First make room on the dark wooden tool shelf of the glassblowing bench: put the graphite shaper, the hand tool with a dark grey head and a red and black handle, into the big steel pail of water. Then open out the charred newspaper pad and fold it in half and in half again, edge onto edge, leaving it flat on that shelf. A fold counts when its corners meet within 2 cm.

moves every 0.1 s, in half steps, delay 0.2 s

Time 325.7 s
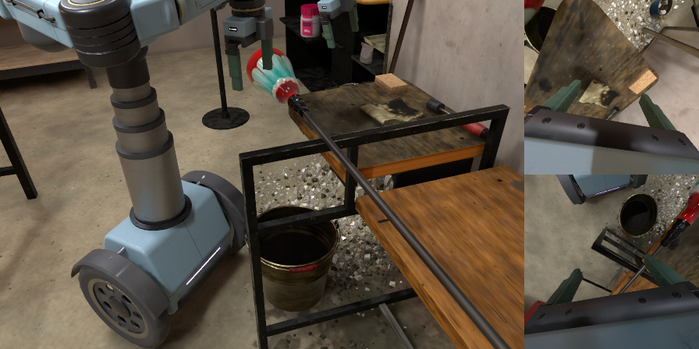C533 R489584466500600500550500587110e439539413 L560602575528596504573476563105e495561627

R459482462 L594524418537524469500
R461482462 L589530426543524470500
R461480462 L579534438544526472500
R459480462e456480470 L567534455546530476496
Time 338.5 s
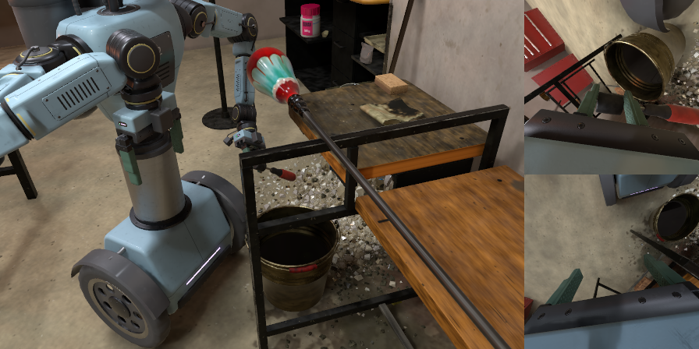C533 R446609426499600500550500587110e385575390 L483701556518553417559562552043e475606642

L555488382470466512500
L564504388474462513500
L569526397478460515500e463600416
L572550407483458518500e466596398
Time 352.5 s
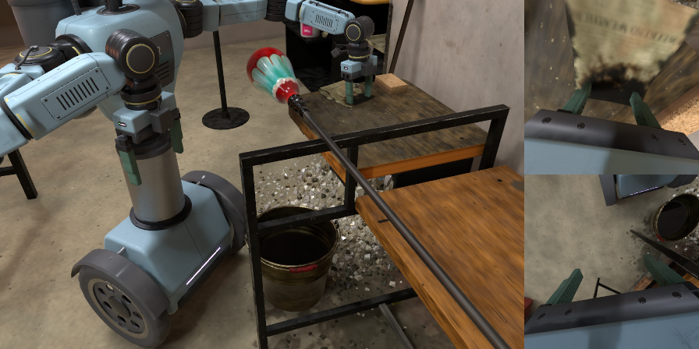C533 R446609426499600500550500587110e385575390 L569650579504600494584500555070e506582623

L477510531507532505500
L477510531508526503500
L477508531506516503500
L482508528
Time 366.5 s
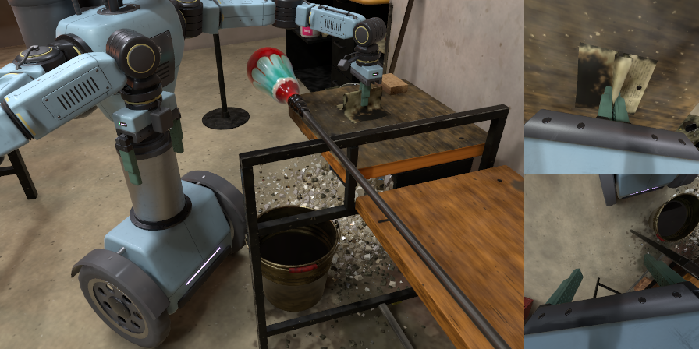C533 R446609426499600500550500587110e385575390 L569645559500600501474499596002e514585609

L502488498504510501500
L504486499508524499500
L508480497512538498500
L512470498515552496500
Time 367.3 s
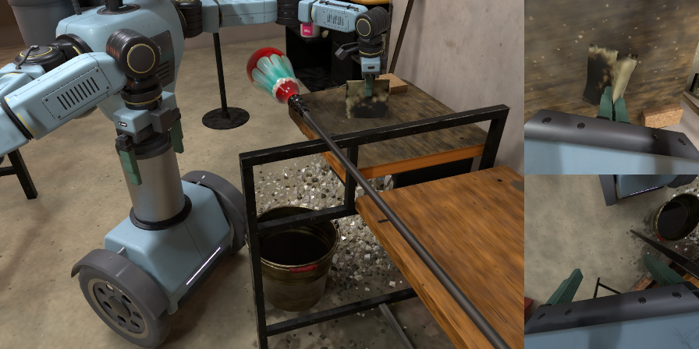C533 R446609426499600500550500587110e385575390 L573635557507599515525483595002e517581603

L521468493520566487500
L523480493515564478500
L527490496510562469500
L529496496507560463500
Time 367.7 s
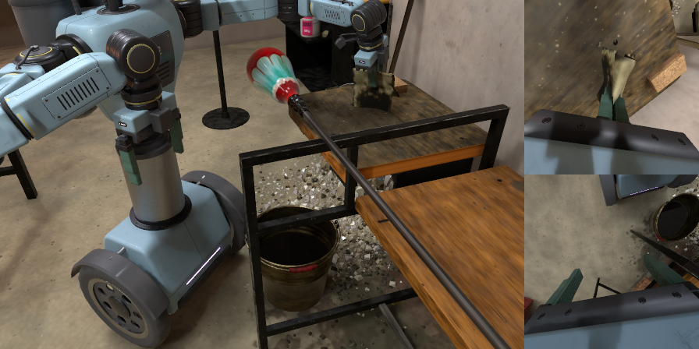C533 R446609426499600500550500587110e385575390 L577628556527594521565466568002e516577604

L529500494506560458500
L527500494504558458500
L525498491504558458500
L526496489504558458500
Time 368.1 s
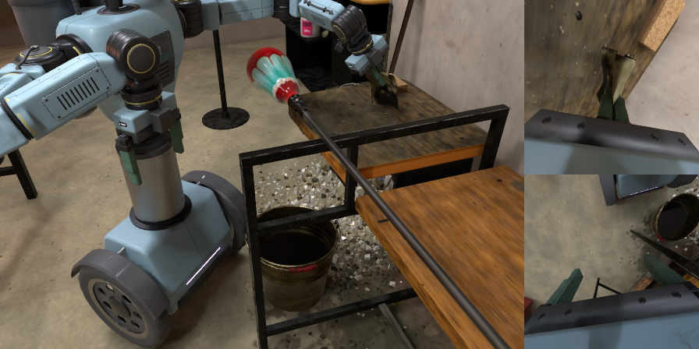C533 R446609426499600500550500587110e385575390 L584627554560580505574442533002e511579615

L524496489504558458500
L522496489504558458500
L520496489504558458500
L516498490504558460500
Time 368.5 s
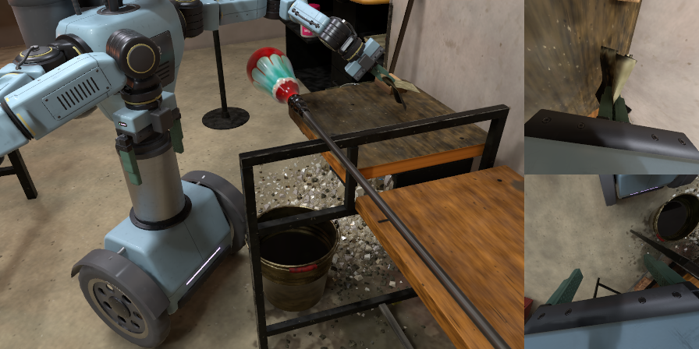C533 R446609426499600500550500587110e385575390 L589626552578558476559419499002e503581626

L500510500506550471500
L482524512508538483500
L469538522510520499500
L460548529510506514500
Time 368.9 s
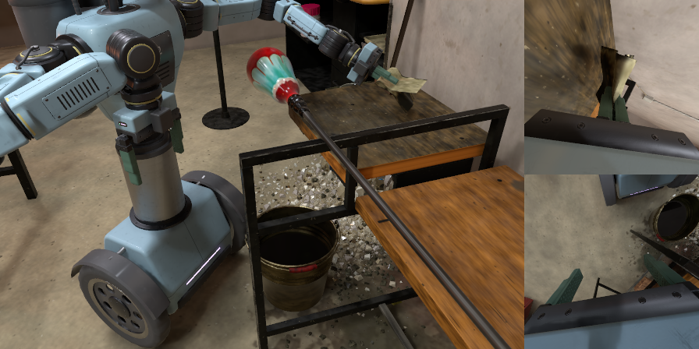C533 R446609426499600500550500587110e385575390 L589629552575542449536409477002e498582632

L460550527512502518500
L464552523512500518500
L473548518512500516500
L480540515510500514500
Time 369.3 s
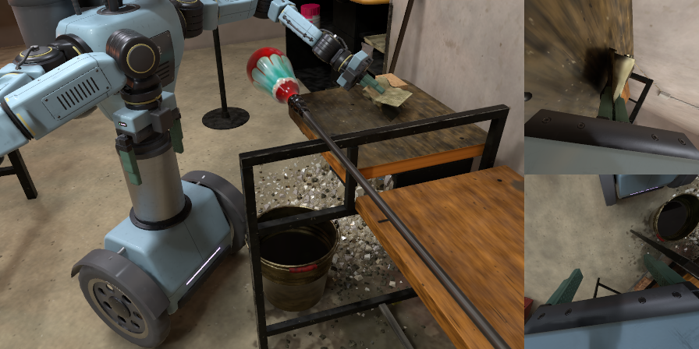C533 R446609426499600500550500587110e385575390 L581638557569553451543415469002e495582635

L489524509505500509500
hold
hold
hold
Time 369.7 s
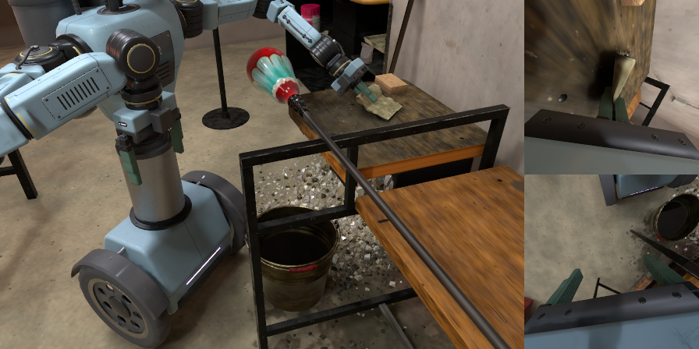C533 R446609426499600500550500587110e385575390 L578645560564561454550421465002e494582635

L500500500500500500522
hold
hold
hold
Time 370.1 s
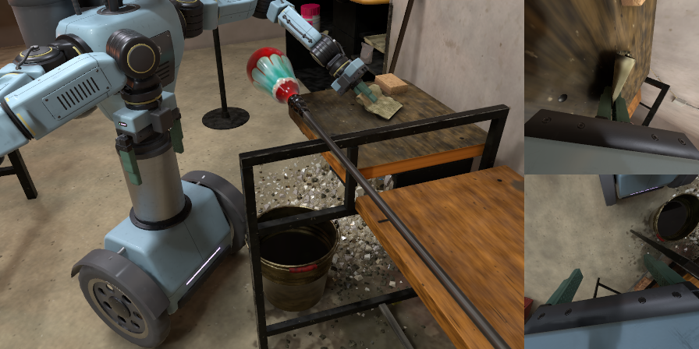C533 R446609426499600500550500587110e385575390 L578645560564561454550421465019e494582635

L498500502
L486498510505500505500
L471494520509500511500
L460490529510500516500
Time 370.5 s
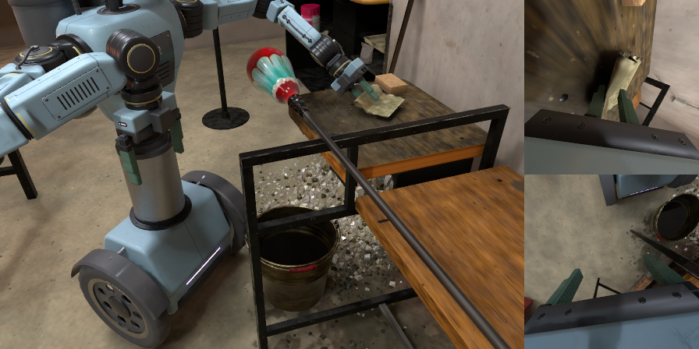C533 R446609426499600500550500587110e385575390 L576645561564563455551422463024e494581636

L453492534514500518500
L457490530515494524500
L466490524514488530500
L480490515511482536500
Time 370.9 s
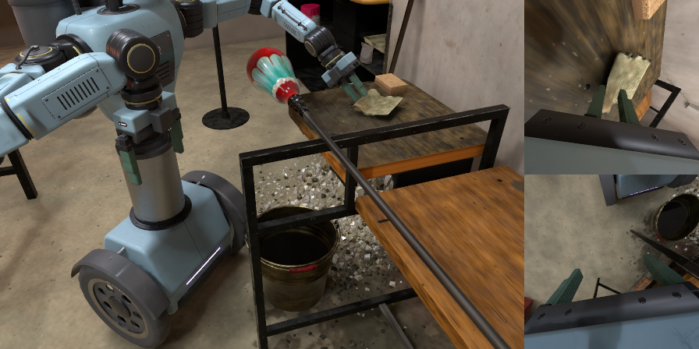C533 R446609426499600500550500587110e385575390 L567643568555575463562434458024e488579640

L491488507512474542500
L496488501512470544500
L498486498512468544505
L500488498511464538500
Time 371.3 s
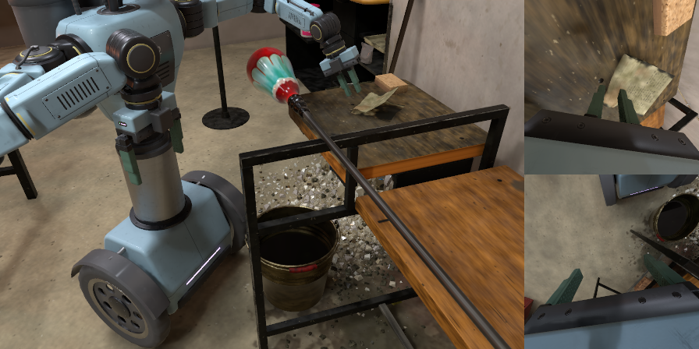C533 R446609426499600500550500587110e385575390 L564640570535591478585460466024e494578636

L505492497508458531508
L509496495503452523500
L511500493502448514508
L513502494501446510500
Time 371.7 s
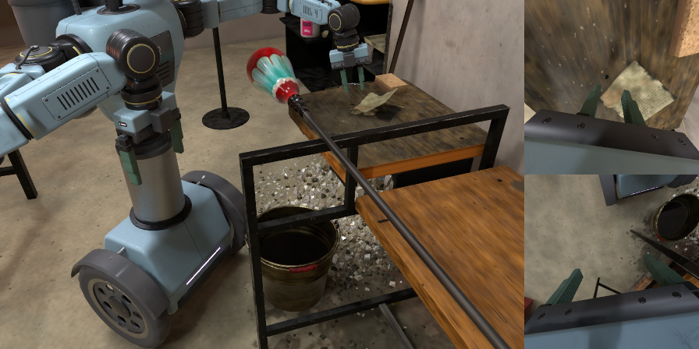C533 R446609426499600500550500587110e385575390 L565638569517598490598482490037e501578629

L513500492501446510508
L513500492501446510500
L511500491501446510508
L511502491501446510500
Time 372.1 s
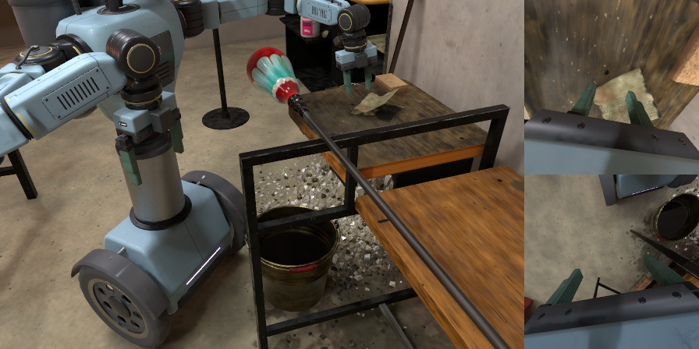C533 R446609426499600500550500587110e385575390 L568638567511599497593491535053e507578621

L512500489501446510506
L511500491501450510500
L509500493501456508503
L507500495499468506500
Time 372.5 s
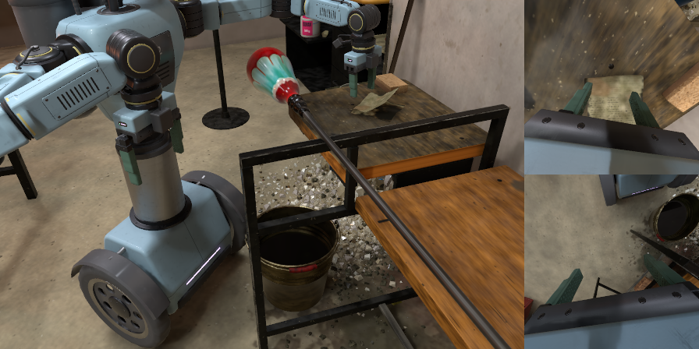C533 R446609426499600500550500587110e385575390 L570638565503600500573498569067e511578614

L505500495499478504500
L505500497500488502500
hold
hold
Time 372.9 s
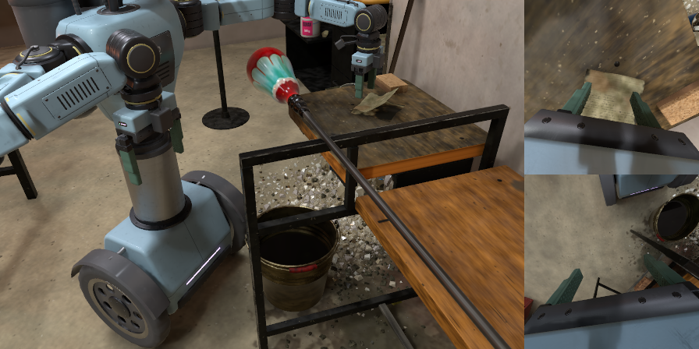C533 R446609426499600500550500587110e385575390 L571638564500600500559500581070e513579611

L494500511500496500505
L493502519500490498500
L496522516
L499542504500498500500
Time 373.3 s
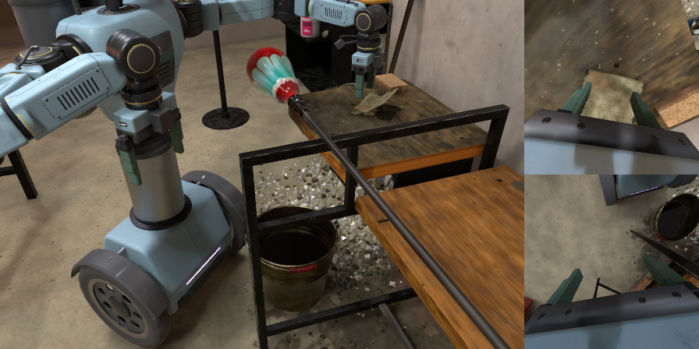C533 R446609426499600500550500587110e385575390 L571639566500600500555500583075e512579613

L500550500
L500544500
L500534500
L500524500
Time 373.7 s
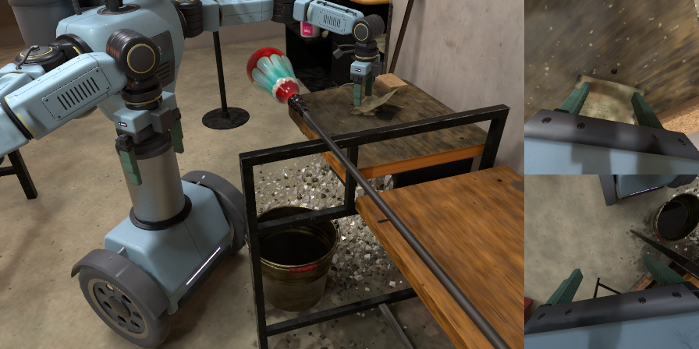C533 R446609426499600500550500587110e385575390 L570647567500600500555500584075e512581613

L500514500
L498504500
L500488500
L500464500
